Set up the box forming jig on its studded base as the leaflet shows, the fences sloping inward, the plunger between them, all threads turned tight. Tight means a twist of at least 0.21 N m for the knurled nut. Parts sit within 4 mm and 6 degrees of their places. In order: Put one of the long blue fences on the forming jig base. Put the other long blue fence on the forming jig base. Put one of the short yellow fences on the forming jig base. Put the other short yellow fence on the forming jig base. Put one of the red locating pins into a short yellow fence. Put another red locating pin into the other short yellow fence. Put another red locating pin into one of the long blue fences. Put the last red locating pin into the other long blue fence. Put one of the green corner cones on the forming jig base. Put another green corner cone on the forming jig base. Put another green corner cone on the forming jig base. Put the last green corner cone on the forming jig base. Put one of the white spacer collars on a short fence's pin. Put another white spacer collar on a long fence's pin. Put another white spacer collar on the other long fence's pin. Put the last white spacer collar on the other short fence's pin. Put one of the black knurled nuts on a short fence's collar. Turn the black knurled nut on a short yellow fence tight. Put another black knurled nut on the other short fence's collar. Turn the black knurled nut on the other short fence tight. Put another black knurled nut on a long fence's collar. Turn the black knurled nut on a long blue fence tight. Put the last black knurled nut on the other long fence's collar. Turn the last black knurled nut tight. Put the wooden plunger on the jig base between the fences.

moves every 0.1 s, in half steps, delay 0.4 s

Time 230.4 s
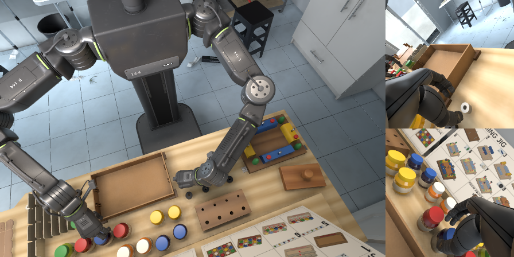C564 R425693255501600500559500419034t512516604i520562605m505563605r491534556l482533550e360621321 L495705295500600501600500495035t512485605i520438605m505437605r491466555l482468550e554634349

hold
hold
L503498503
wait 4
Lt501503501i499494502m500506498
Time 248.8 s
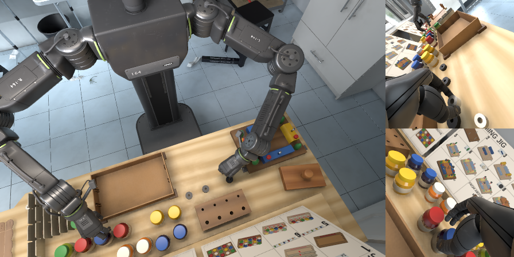C564 R425693255501600500559499419034t512516604i520562605m505563605r491534556l482533550e360621321 L538706306500600499585500552007t513475604i513448606m506463553r492465548l482466543e580629377

L621470537502490499500
L621470537502488499500
L619474537500488500500e508486529
L615480536500486500500
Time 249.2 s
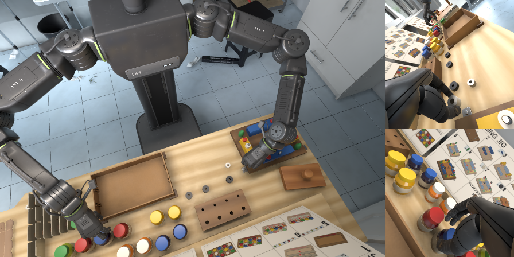C564 R425693255501600500559499419034t512516604i520562605m505563605r491534556l482533550e360621321 L560701313500600499582501558007t513475604i513448606m506462552r491464547l482465542e586626390

L597492531
L573504525499494498500
L541506514
L518504506501498498500
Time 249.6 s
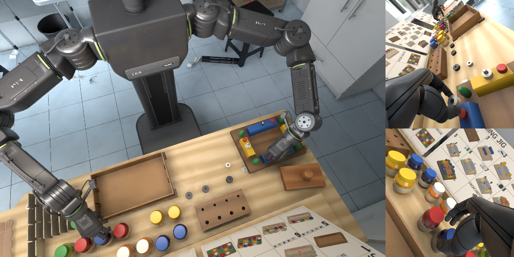C564 R425693255501600500559500419034t512516604i520562605m505563605r491534556l482533550e360621321 L582696319499600499577501563007t513475604i513448606m506462552r491464547l482465542e588624399

hold
hold
hold
hold
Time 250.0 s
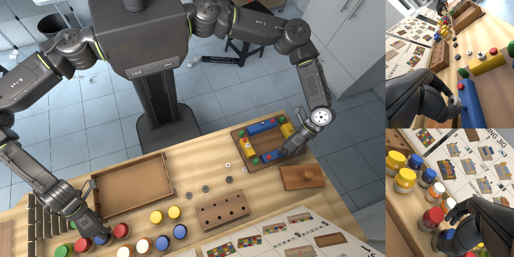C564 R425693255501600500559500419034t512516604i520562605m505563605r491534556l482533550e360621321 L594696323500600499575501566007t513475604i513448606m506462552r491464547l482465542e588624400

hold
L496498501
hold
hold
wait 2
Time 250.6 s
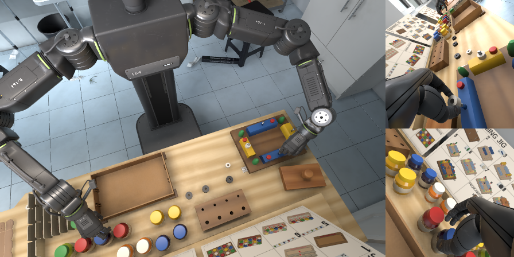C564 R425693255501600500559500419034t512516604i520562605m505563605r491534556l482533550e360621321 L594696323500600500575500567007t513475604i513448606m506462552r491464547l482465542e588624400

L500502500
L499504498498500501500
L499508498
L500510500
L498508501
L498506501
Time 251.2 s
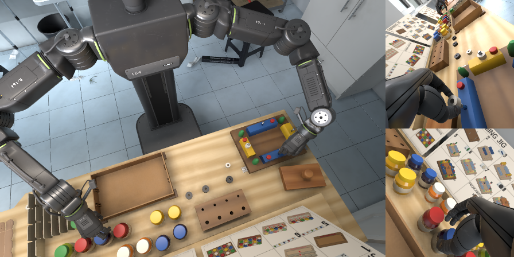C564 R425693255501600500559500419034t512516604i520562605m505563605r491534556l482533550e360621321 L594696323500600500575500567007t513475604i513448606m506462552r491464547l482465542e588624400

L498504501
L499504502
L501504502
L501504502
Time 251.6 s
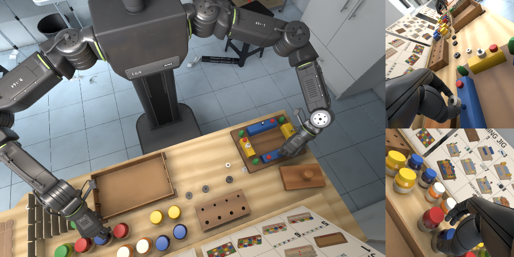C564 R425693255501600500559500419034t512516604i520562605m505563605r491534556l482533550e360621321 L594698322500600499575500567007t513475604i513448606m506462552r491464547l482465542e588625399

L498508501
L498510501
L498512501
L499512502
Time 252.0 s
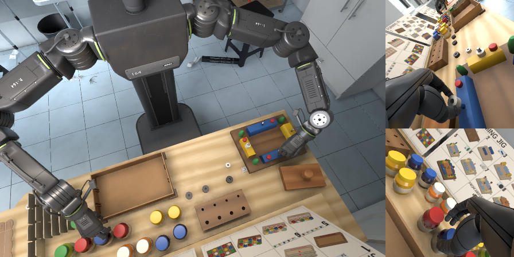C564 R425693255501600500559500419034t512516604i520562605m505563605r491534556l482533550e360621321 L594699322500600499575500567007t513475604i513448606m506462552r491464547l482465542e588626399

L499512502
L501512502
L501512502
L499512502
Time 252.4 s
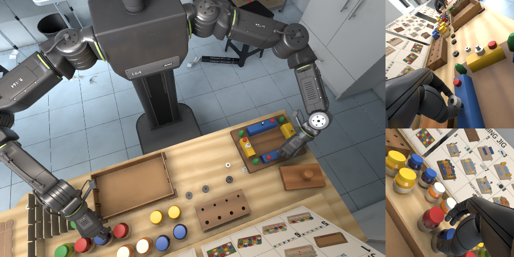C564 R425693255501600500559500419034t512516604i520562605m505563605r491534556l482533550e360621321 L594701322500600499575501567007t513475604i513448606m506462552r491464547l482465542e587627398

L498510501
L498508501
hold
L499502502
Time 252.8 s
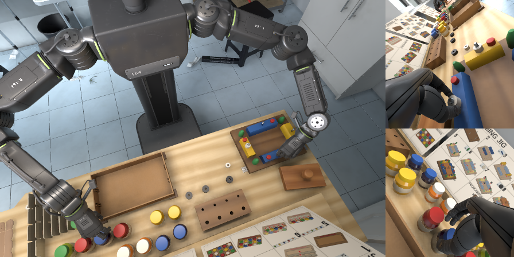C564 R425693255501600500559500419034t512516604i520562605m505563605r491534556l482533550e360621321 L594704322500600499575500567007t513475604i513448606m506462552r491464547l482465542e587628397

L499502502
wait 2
R477500506500502500500 Lt500494498i501506498
R449502511500506500500 Lt500499500i500499500
R415504516500510500500 Lt500501500
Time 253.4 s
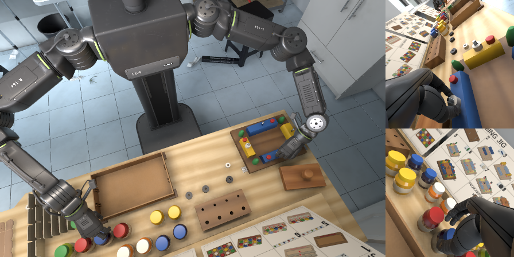C564 R425693255501600500559500419034t512516604i520562605m505563605r491534556l482533550e360621321 L594705322500600499575501567007t513475604i513448605m506462552r491464547l482465542e587629397

R393506519500512500500 Lt500501500i500498500
R378506523500514500500 Lt500502500i500498500
R370508526500514500500 Lt500503500i499497500
R366508525501516502500 Lt500508500i499490500m500501504r500500502l500501503
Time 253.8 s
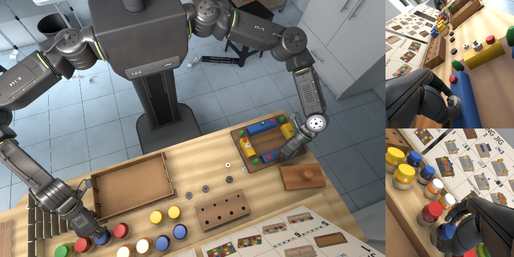C564 R420693256501600500557499418034t512516604i520562605m505563605r491534556l482533550e358620323 L594705322500600499575501567009t513476604i513448605m506462552r491464547l482465542e587629397

R366508525501516502500 Lt500509500i499489500m500501503r500501503
R366506525501516502500 Lt500509500i500490500m500501506r500502504l501502505
R366506525500514500500 L501500502i500494500m500501506r500501505l500501502
R366508525500514500500 L501488502i501496500m500500505r500500503l500500501
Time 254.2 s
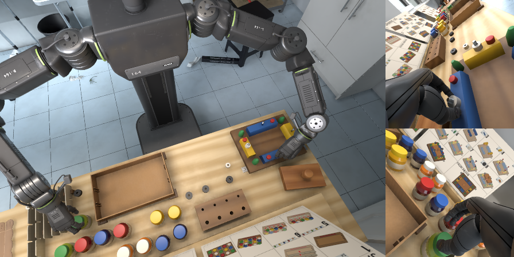C564 R398695260501600500550499413034t512516604i520562605m505563605r491534556l482533550e349619334 L594705322500600499575501567012t513478604i513446605m506462553r491464547l482465542e587629397

R366508525500516500500 L501474502t500497500i500501500m500500504r500500504l500500503
R366508525501516502500 L501456502t501490499i501508499m500500501r500500502
R366512525501516502500 L501446502t501485498i501513498m500500498r500500498l501500500
R372520523501516502500 L501444502t500499500i500501500m499500500r500500501l501500501e507468511
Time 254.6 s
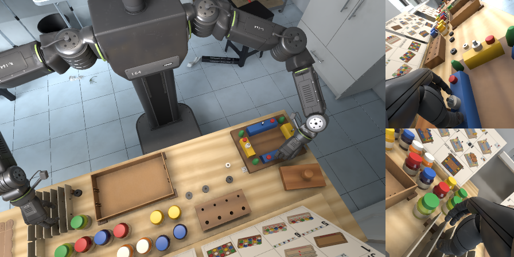C564 R374696264501600500542499409034t512516604i520562605m505563605r491534556l482533550e343616345 L594705322500600499575500567025t512487604i512435605m506464560r491466553l482467547e587629396

R382532522500518500500 L498450501e506474507
R411546517498516501500 L501468502m500500502r500500502
R441550511499512502500
R470536506
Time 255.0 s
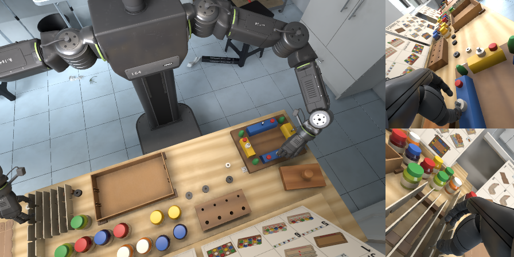C564 R350698268501600500532500405034t512516604i520562605m505563605r491534556l482533550e341614351 L594698322500600499575500567011t513477603i513443604m506464561r491466553l482467548e588626399

hold
hold
R501500502
hold
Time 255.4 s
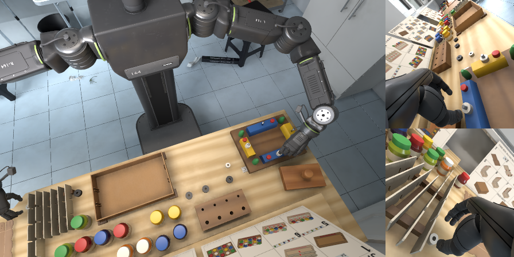C564 R335706271501600500524500403034t512516604i520562605m505563605r491534556l482533550e341616349 L594692322500600499575500567019t513483604i513438605m505464562r492466556l482467550e588623400

hold
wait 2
Ri500502500m500499500
Rt500494501i499508501m499492497
Rt500485501i496517501m499480483
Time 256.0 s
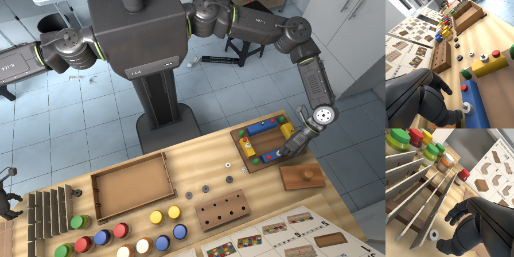C564 R334707271500600500524500403034t512516604i520562605m505563605r491534556l482533550e342617348 L594693322500600499575500567019t513483604i513438605m505464562r492466556l482467550e588623400

Rt500478499i495522499m500476466
Rt501480498i495518497m500483466
Rt500487498m501494480
Ri498503499m501500490
Rm500501495
hold
